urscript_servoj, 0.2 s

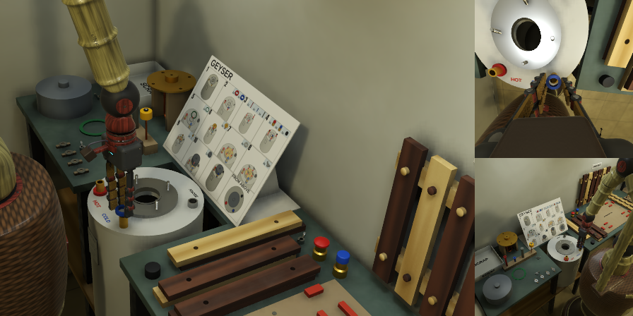R joints 4 -6 45 125 0 16 -19, 336 -18 83, 0 0 -100, 26 -97 0, 33. Torso joints 266. Base. Camera 5 -1181 986, 40 75 -54, 90 -43 7
servoj([0.0633, -0.1088, 0.7936, 2.1757, 0.0006, 0.2804, -0.3291])
rq_move(190)
set_torso([0.266])
set_base([0.000, 0.000, 0.0000])

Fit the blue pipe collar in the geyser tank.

servoj([0.0605, -0.1066, 0.7977, 2.1757, -0.0107, 0.2745, -0.3146])
rq_move(195)
